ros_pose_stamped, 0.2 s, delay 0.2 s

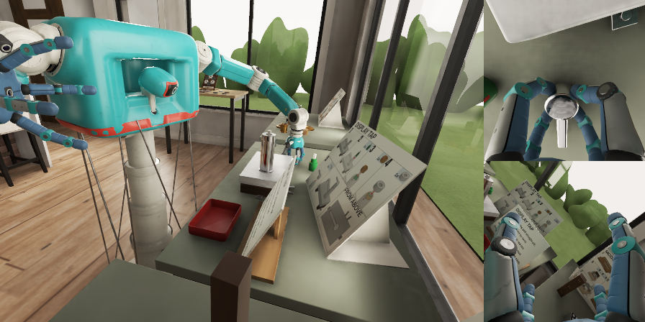R 355 -340 381, 70 71 -7, 71 -70 -4, 126, tips 0 -73 123, 72 0 123, 0 72 123, -72 0 123. L 402 510 16, 0 1 -100, -70 -72 0, 32, tips 0 20 121, 24 0 122, 0 -26 122, -21 0 122. Base. Camera 754 -510 439, -49 79 -38, 84 54 4
right_pose: {position: {x: 0.3545, y: -0.3403, z: 0.3809}, orientation: {x: -0.680, y: -0.271, z: -0.624, w: 0.275}}
right_gripper: {position: 0.1261}
right_thumb: {thumb_x: 0.0000, thumb_y: -0.0726, thumb_z: 0.1232}
right_index: {index_x: 0.0724, index_y: 0.0000, index_z: 0.1233}
right_middle: {middle_x: 0.0000, middle_y: 0.0724, middle_z: 0.1233}
right_ring: {ring_x: -0.0724, ring_y: 0.0000, ring_z: 0.1233}
left_pose: {position: {x: 0.4019, y: 0.5104, z: 0.0157}, orientation: {x: -0.927, y: 0.376, z: 0.003, w: 0.004}}
left_gripper: {position: 0.0325}
left_thumb: {thumb_x: 0.0000, thumb_y: 0.0200, thumb_z: 0.1211}
left_index: {index_x: 0.0236, index_y: 0.0000, index_z: 0.1221}
left_middle: {middle_x: 0.0000, middle_y: -0.0258, middle_z: 0.1222}
left_ring: {ring_x: -0.0213, ring_y: 0.0000, ring_z: 0.1215}
base: {forward: 0.0000, left: 0.0000, turn_left: 0.000}

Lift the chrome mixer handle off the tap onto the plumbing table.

right_pose: {position: {x: 0.3550, y: -0.3400, z: 0.3809}, orientation: {x: -0.680, y: -0.271, z: -0.624, w: 0.275}}
left_pose: {position: {x: 0.4016, y: 0.5102, z: 0.0199}, orientation: {x: -0.927, y: 0.376, z: 0.005, w: 0.003}}
left_gripper: {position: 0.0398}
left_thumb: {thumb_x: 0.0000, thumb_y: 0.0244, thumb_z: 0.1218}
left_index: {index_x: 0.0275, index_y: 0.0000, index_z: 0.1226}
left_middle: {middle_x: 0.0000, middle_y: -0.0305, middle_z: 0.1227}
left_ring: {ring_x: -0.0253, ring_y: 0.0000, ring_z: 0.1224}
base: {forward: -0.0002, left: 0.0000, turn_left: 0.000}
